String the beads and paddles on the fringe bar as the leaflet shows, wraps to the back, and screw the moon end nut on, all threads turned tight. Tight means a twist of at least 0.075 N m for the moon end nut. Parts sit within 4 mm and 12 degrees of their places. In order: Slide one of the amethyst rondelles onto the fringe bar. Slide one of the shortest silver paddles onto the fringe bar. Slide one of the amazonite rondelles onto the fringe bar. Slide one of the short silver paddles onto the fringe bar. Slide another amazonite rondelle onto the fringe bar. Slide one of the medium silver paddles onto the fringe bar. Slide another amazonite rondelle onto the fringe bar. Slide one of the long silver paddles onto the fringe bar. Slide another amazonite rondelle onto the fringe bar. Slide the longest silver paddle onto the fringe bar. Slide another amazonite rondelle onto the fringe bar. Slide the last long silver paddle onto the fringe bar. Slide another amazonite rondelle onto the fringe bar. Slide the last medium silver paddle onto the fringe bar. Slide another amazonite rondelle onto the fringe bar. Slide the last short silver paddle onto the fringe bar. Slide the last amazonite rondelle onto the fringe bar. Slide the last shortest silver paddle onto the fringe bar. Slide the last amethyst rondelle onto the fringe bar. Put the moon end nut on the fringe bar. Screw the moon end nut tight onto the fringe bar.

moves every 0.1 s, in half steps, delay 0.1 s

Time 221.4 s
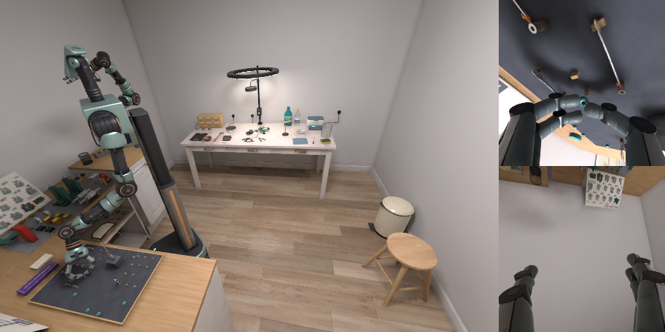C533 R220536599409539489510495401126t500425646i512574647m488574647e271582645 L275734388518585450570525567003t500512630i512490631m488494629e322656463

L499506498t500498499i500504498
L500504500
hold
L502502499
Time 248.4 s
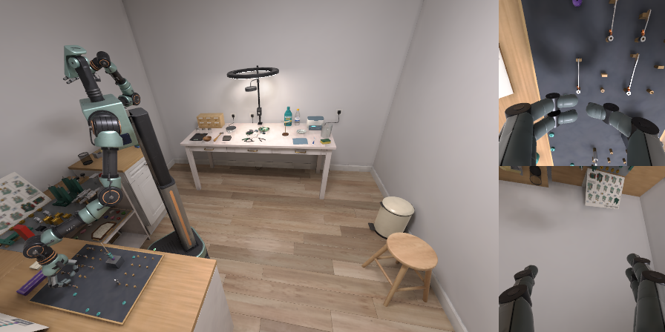C533 R220536599409539488510495401126t500425646i512574647m488574647e271582645 L269727379510599495527502596010t500514630i512487631m488487631e317648437

L497532497
L502514499498502501500
hold
hold
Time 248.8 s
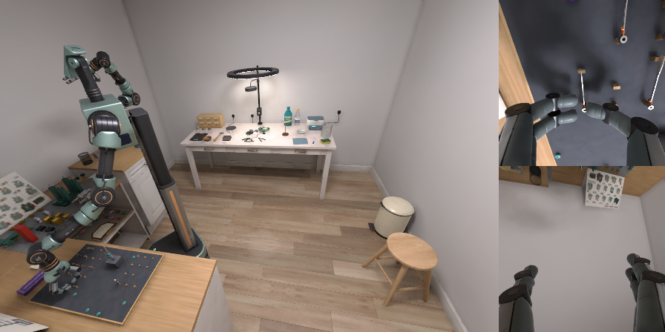C533 R220536599409539488510495401126t500425646i512574647m488574647e271582645 L267735378509599493534503594010t500514630i512487631m488487631e312647436

L502500499
hold
hold
hold
hold
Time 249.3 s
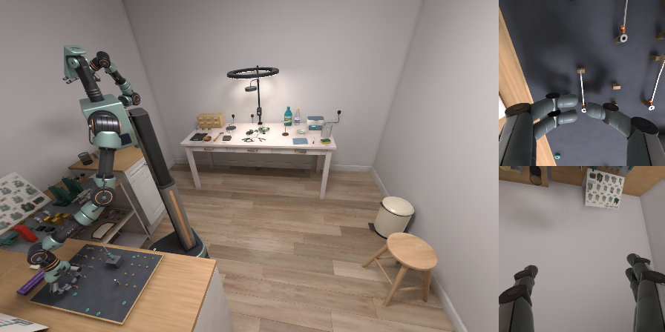C533 R220536599409539489510495401126t500425646i512574647m488574647e271582645 L268735378509599493534504594010t500514630i512487631m488487631e312647436

hold
L504498501
hold
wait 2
L502508499
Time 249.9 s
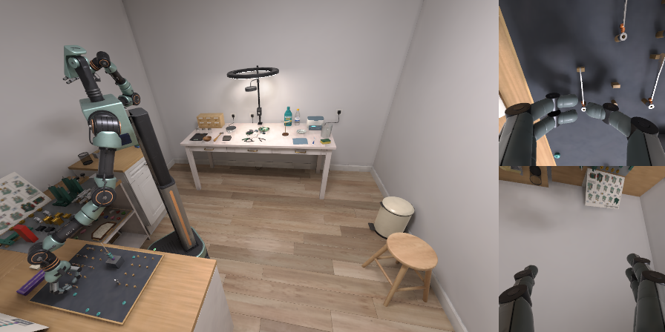C533 R220536599409539489510495401126t500425646i512574647m488574647e271582645 L268735378509599493534504594010t500514630i512487631m488487631e313647436

L504516501500502500500
L503518501
L500514500
L500506500
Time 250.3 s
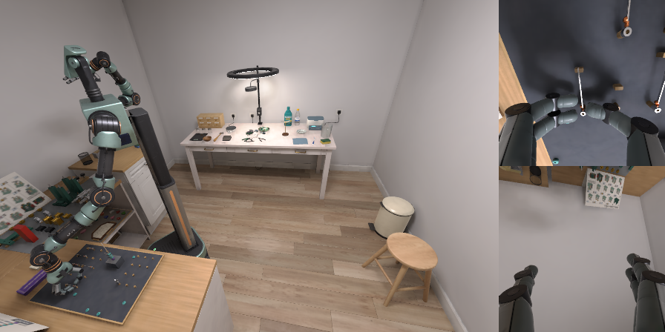C533 R220536599409539489510495401126t500425646i512574647m488574647e271582645 L268738378509599493535504594010t500514630i512487631m488487631e311646436

hold
L503500501
Lt500496500i500504500m500504500
Lt500495500i500505500m500505500
Lt500495500i500505500m500505500
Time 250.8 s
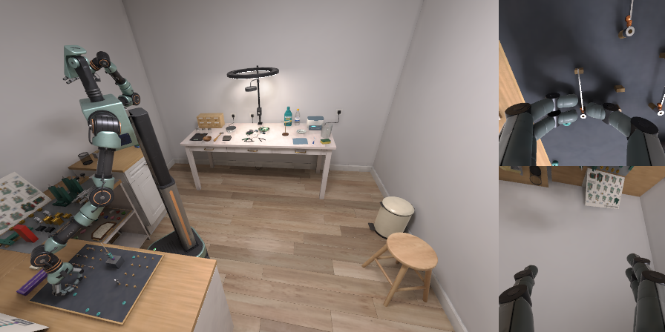C533 R220536599409539489510495401126t500425646i512574647m488574647e271582645 L268739378509599493535504594009t500513630i512487631m488488631e311646435

Lt500496500i500505500m500505500
Lt500501500i500505500m500505500
Lt500499499i500501499m500501499
Lt500497497i500501498m500502498
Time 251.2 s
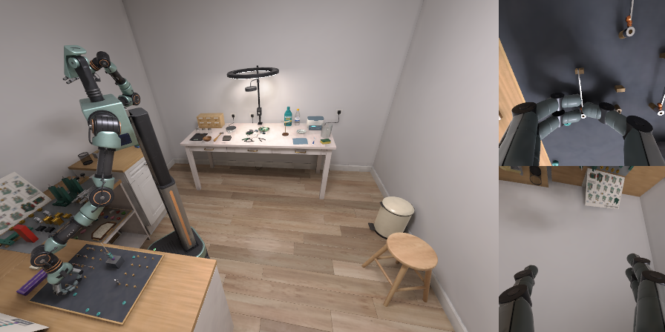C533 R220536599409539489510495401126t500425646i512574647m488574647e271582645 L268739378509599493535504594000t500509630i512492631m488492631e311646435

Lm500501498
Lt500496498i500502499m500503499
L500496500i500503499m500503499
L501482502
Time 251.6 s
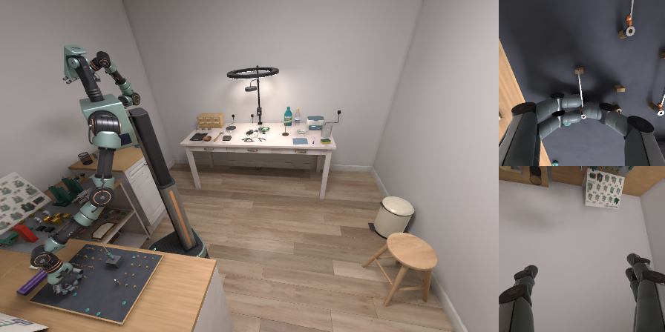C533 R220536599409539489510495401126t500425646i512574647m488574647e271582645 L268739378509599493535504594000t500509629i512492630m488493631e311646435

L505464502m500503498
L517442511
L529426521
L542418534498502501500
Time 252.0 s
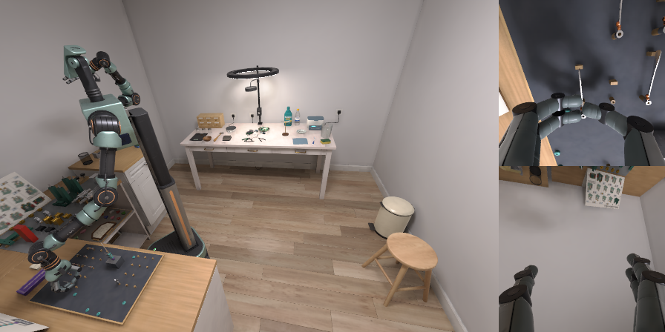C533 R220536599409539489510495401126t500425646i512574647m488574647e271582645 L269734378509599493535504594000t500509629i512493630m488493631e316648438

L551412541
L558412547500502500500
L558414547500502500500
L561414550500502500500
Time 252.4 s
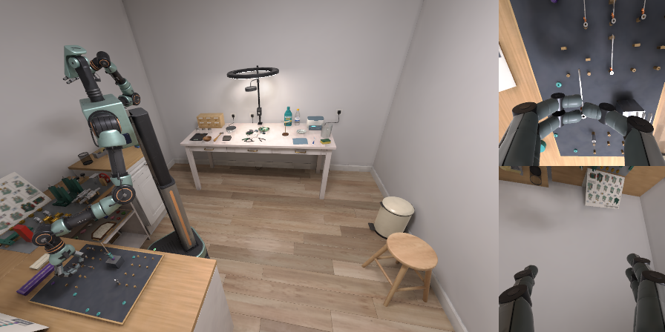C533 R220536599409539489510495401126t500425646i512574647m488574647e271582645 L279714386508599491536505593000t500509629i512493630m488493631e335651443

L563418550500502500500
L566428553500502500500
L569442556500502500500
L561462552
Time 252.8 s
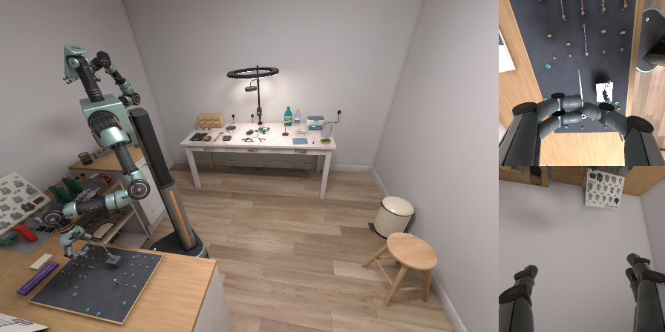C533 R220536599409539489510495401126t500425646i512574647m488574647e271582645 L292697397507599489538507592000t500509629i512493630m488493631e357646442

L546484539502502499500
L525500521
L512504509
hold
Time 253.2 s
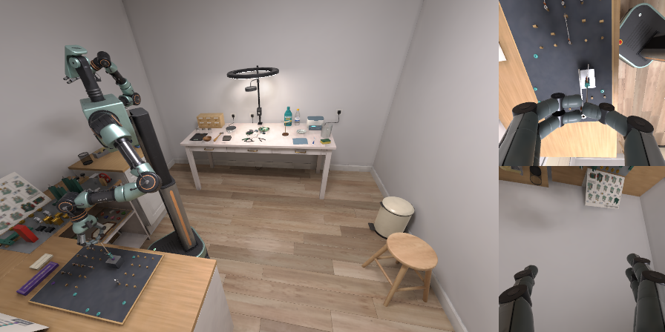C533 R221536599409539489510495401126t500425646i512574647m488574647e271582645 L302693405507599489539507592000t500509629i512493630m488493631e372636439

L500502500
hold
hold
L500500500
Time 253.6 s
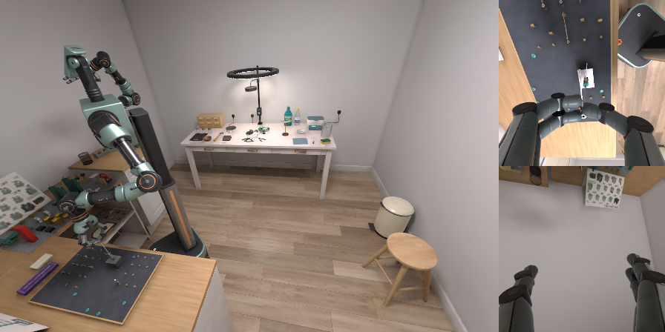C533 R220536599409539489510495401126t500425646i512574647m488574647e271582645 L302693406507599490539507592000t500509629i512493630m488493631e372635438

L500506500
L502514499
L502522499499500498500
L500526500499500496500
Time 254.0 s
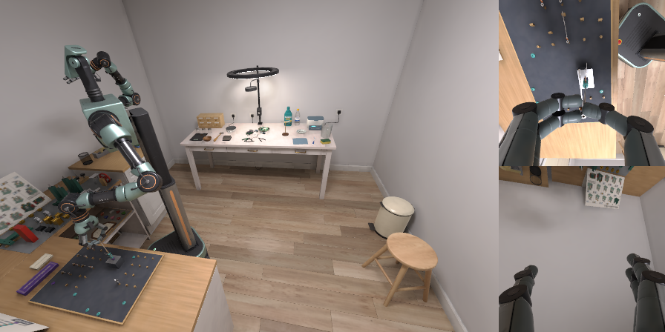C533 R220536599409539489510495401126t500425646i512574647m488574647e271582645 L302695406507599490539507592000t500509629i512493630m488493631e372636440

L498544501495502493500
L500562500493504488500
L498572501493504488500
L498572501493504488500
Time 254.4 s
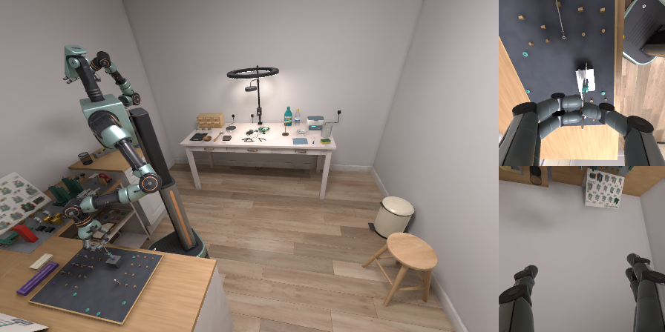C533 R221536599409539489510495401126t500425646i512574647m488574647e271582645 L303704405512598487540507591000t500509629i512493630m488493631e366644449

L500556500
L500538500
L500520500
L500510500
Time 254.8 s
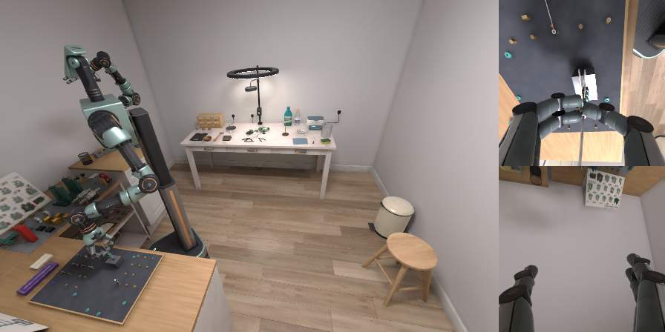C533 R220536600409539489510495401126t500425646i512574647m488574647e271582645 L303716405518597484542507590000t500509629i512493630m488493631e358650458

hold
hold
hold
hold
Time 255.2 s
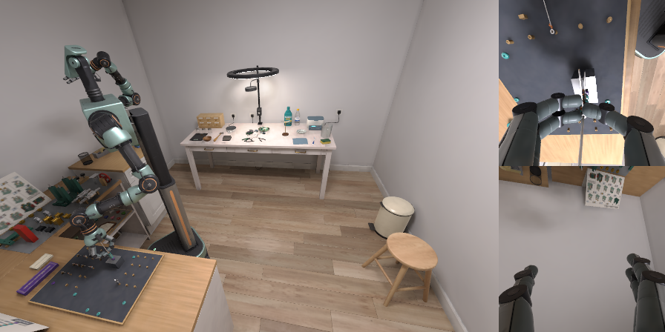C533 R220536599409539489510495401126t500425646i512574647m488574647e271582645 L303717405517597484542507590000t500509629i512493630m488493631e358650458

hold
hold
L499500498
hold
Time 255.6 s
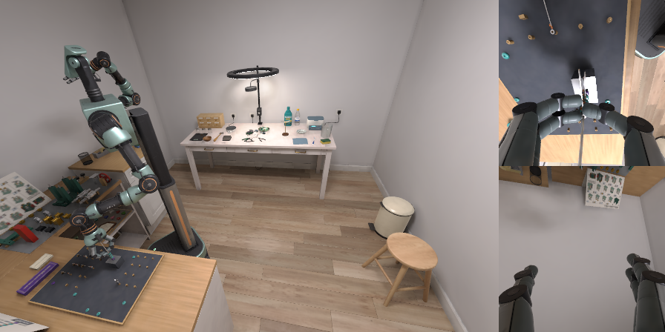C533 R220536599409539489510495401126t500425646i512574647m488574647e271582645 L302717406517597484542507590000t500509629i512493630m488493631e358650458

hold
hold
Lt500498499i500502499
Lt500499500i500501500m500501500
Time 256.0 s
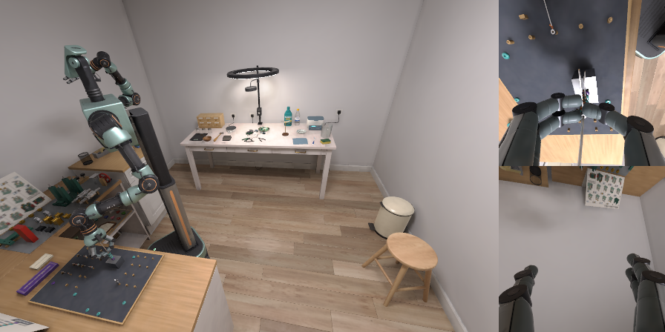C533 R220536599409539489510495401126t500425646i512574647m488574647e271582645 L302717405517597484542507590000t500509629i512493630m488493631e358650458

Lt500501500i500499500m500499500
Lt500502500i500498500m500498500
Lt500503500i500497500m500497500
Lt500504500i500496500m500496500
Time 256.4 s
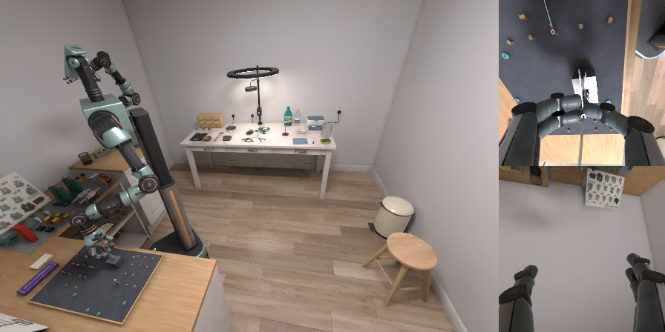C533 R220536599409539489510495401126t500425646i512574647m488574647e271582645 L302717405517597484542507590001t500510630i512492631m488492631e358650458

Lt500505500i500495500m500494500
Lm500496500
hold
hold
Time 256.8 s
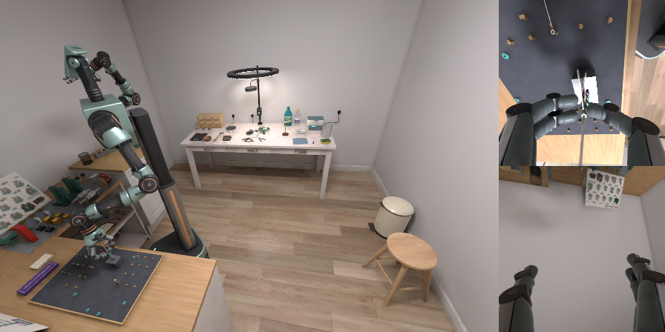C533 R220536599409539489510495401126t500425646i512574647m488574647e271582645 L302717405517597484542507590012t500515630i512487631m488487631e358650458

hold
hold
L500480500
L502454499503500501500
L501424497507500508500
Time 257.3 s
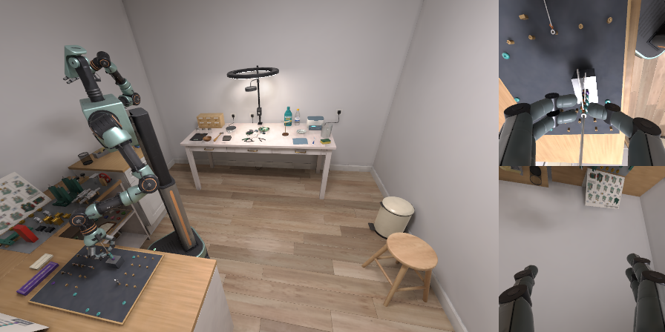C533 R220536599409539489510495401126t500425646i512574647m488574647e271582645 L302716405517597484542507590013t500516630i512486631m488486631e358650458

L501406497511500513500
L502406499514500514500
L503422501513500512500t500502500i500497500m500497500
L510444509510498511500
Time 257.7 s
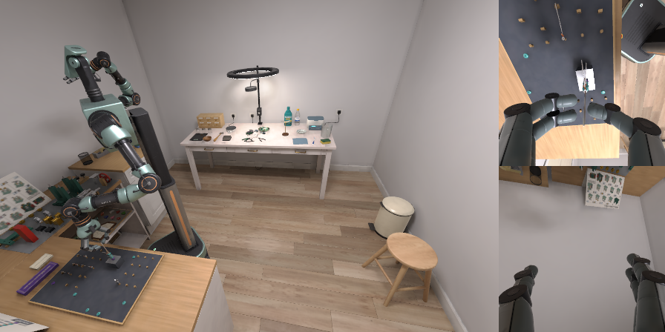C533 R220536600409539488510495401126t500425646i512574647m488574647e271582645 L302701405511599489542506591013t500516630i512486631m488486631e369640444

L521468522507496508500
L543492542506492504500
L558512554503488503500
L562538548504486505500
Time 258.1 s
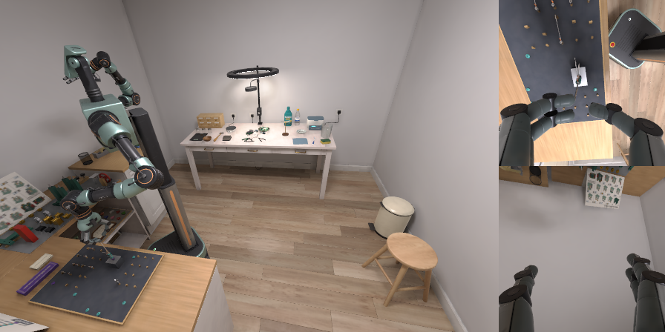C533 R220536599409539489510495401126t500425646i512574647m488574647e271582645 L307691410505600495539503592018t500518629i512483631m488483631e381621430

L555562529506486504500
L542582504503486503500
L529596492503488503500
L519602489501490504500
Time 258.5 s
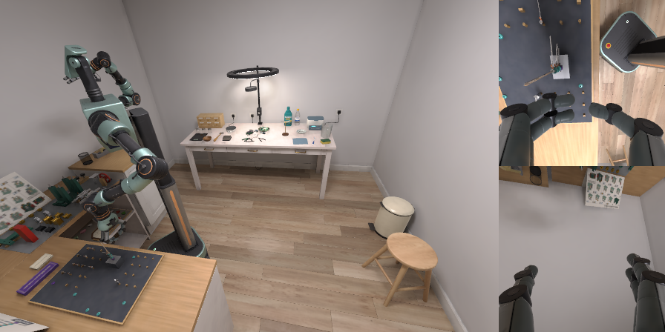C533 R221536599409539489510495401126t500425646i512574647m488574647e271582645 L319703416502600498530501595018t500518629i512483631m488483631e388612431

L511606490501492502500
L505602492501494502500
L504592494501494502500
L502572495
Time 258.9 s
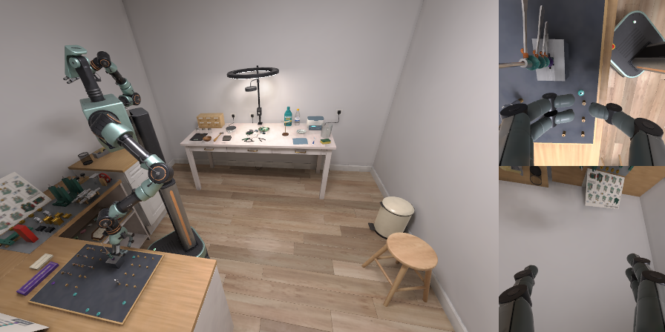C533 R221536600409539489510495401126t500425646i512574647m488574647e271582645 L322725414501600500524500597018t500518629i512483631m488483631e383631449

L501550496500498500500
L499524496
L499510498
L500504500
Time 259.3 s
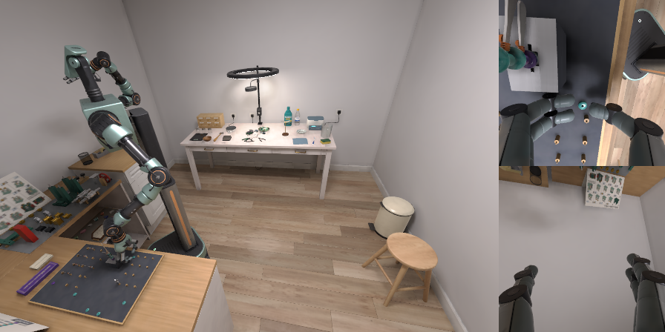C533 R220536599409539489510495401126t500425646i512574647m488574647e271582645 L322737413500600500522500598018t500518629i512483631m488483631e377639455

hold
hold
hold
L500506500500498500500
L500514500
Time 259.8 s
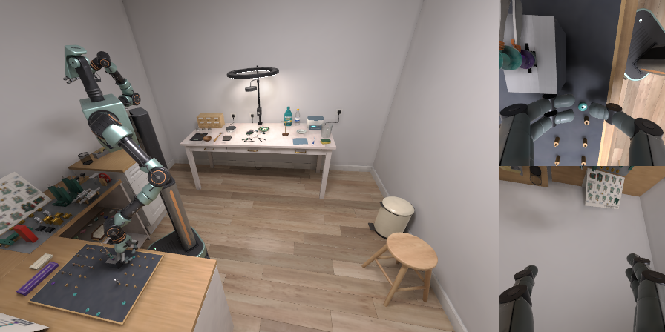C533 R221536599409539489510495401126t500425646i512574647m488574647e271582645 L322737413500600500522500598018t500518629i512483631m488483631e376639455

L500516500
L499512498
hold
hold
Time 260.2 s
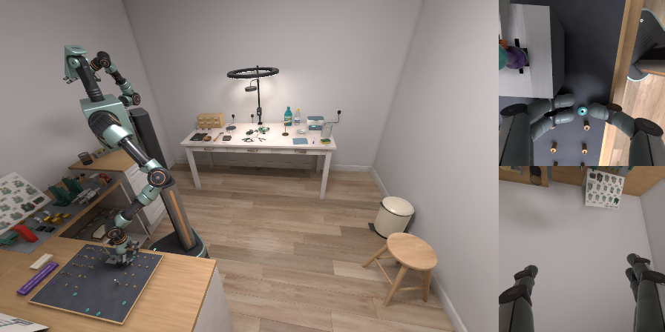C533 R221536599409539488510495401126t500425646i512574647m488574647e271582645 L322740413500600500521500598018t500518629i512483631m488483631e375640456

Lt500495500i500504500m500504500
Lt500494500i500505500m500505500
Li500505500m500505500
Lt500496500i500505500m500505500
